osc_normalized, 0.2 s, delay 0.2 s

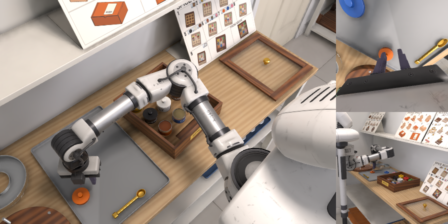R 637 253 73, 0 1 -100, -71 -71 0, 31. Base. Camera 206 351 967, 39 -42 -82, -73 -68 1

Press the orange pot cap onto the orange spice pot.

[0.002, 0.059, -0.001, -0.003, 0.003, -0.001, 0.43, 0.000, 0.000, 0.000]
